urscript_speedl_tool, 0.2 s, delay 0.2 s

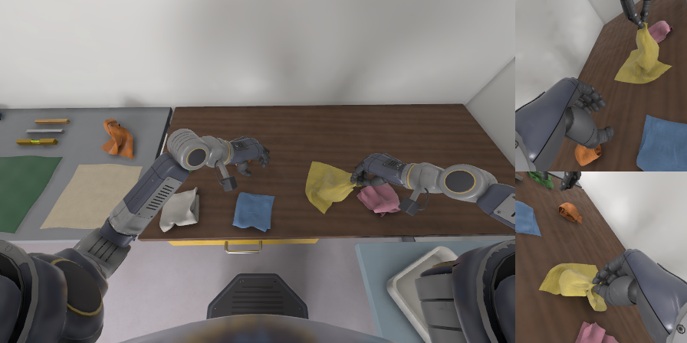R 293 529 303, -10 98 14, -58 -17 79, 0, tips 15 47 123, 23 58 127, 5 44 122, -13 47 122, -28 49 109. L -6 519 344, 17 98 11, -81 20 -54, 36, tips 15 -22 124, 21 -72 125, 4 -72 125, -12 -73 122, -28 -74 109. Base. Head 0 57. Camera 1472, 0 84 54, 100 0 0

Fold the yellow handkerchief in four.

speedl(in_tool([-0.050, -0.008, -0.028, -0.03, 0.00, -0.12]), a=5) # right
rq_move(255) # right
set_thumb([0.000, 0.000, 0.000]) # right
set_index([0.000, 0.000, 0.000]) # right
set_middle([0.000, 0.000, 0.000]) # right
set_ring([0.000, 0.000, 0.000]) # right
set_little([0.000, 0.000, 0.000]) # right
speedl(in_tool([0.000, 0.000, 0.000, 0.00, 0.00, 0.00]), a=5) # left
rq_move(160) # left
set_thumb([0.000, 0.000, 0.000]) # left
set_index([0.000, 0.000, 0.000]) # left
set_middle([0.000, 0.000, 0.000]) # left
set_ring([0.000, 0.000, 0.000]) # left
set_little([0.000, 0.000, 0.000]) # left
set_base([0.000, 0.000, 0.00])
set_head([0.00, 0.00])
